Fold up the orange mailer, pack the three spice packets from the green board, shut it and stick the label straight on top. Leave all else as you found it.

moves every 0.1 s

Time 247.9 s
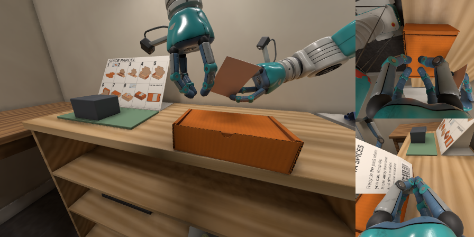C519 R538509339410540516540567562000t500494625i508500628m500502626r475500621e612449277 L510508311525597493458517589023t500518623i518500623m500482623r482500623e437426291

R499491488513506489500t500511494i481500491m500485493r498500501 L495500505495501484500
R499493487512506489500t500513493i479500490m500484492r502500500 L496501504495501484500
R498494487512506489500i477500489m500482491r505500499 L496501504495502484500
R498495487512506489500t500514492i475500487m500480489r505500498 L496500504495502484500
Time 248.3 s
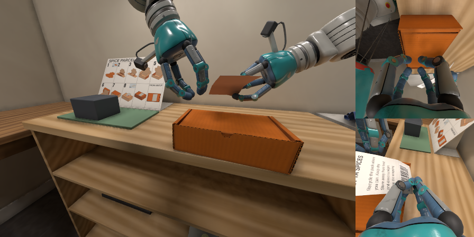C519 R537507334419549533556547568000t500494625i507500628m500503626r477500621e617441269 L509509313547587485466533588023t500518623i518500623m500482623r482500623e422434296

R498497487513506489500t500515491i474500486m500478488r506500498 L496501504495501484500
R498499487513506489500r504500498 L496501504496501484500
R499500487512506489500t500515491i474500486 L497500503497501487500
R499501488512506489500t500514492i477500488m500480489r499500500e516518493 L499500501498500493500
